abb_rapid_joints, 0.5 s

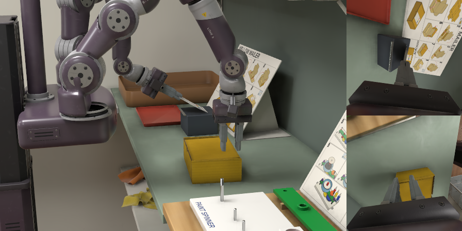R joints 10 37 0 116 16 29 -108, 431 -223 117, 1 14 -99, -99 11 1, 28. L joints 40 4 61 115 -42 -58 -90, 406 314 133, 85 -3 -53, 53 -2 85, 0. Torso joints 787. Base. Camera -5 -1613 584, 19 95 -26, 98 -21 -2
T_ROB_R: MoveAbsJ [10.0,36.9,0.1,115.5,16.1,29.5,-107.6], vmax, fine, tool0;
T_ROB_R: g_MoveTo 28.2;
T_ROB_L: MoveAbsJ [39.9,4.1,61.2,115.0,-41.5,-58.3,-90.3], vmax, fine, tool0;
T_ROB_L: g_MoveTo 0.3;
Set_torso [786.6];
Set_base [0.0,0.0,0.0];

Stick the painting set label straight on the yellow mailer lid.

T_ROB_R: MoveAbsJ [9.9,36.9,0.1,115.4,16.1,29.5,-107.5], vmax, fine, tool0;
T_ROB_L: MoveAbsJ [40.1,-3.5,54.2,121.9,-45.4,-52.8,-83.8], vmax, fine, tool0;
T_ROB_L: g_MoveTo 0.5;
Set_base [0.0,-0.1,0.0];
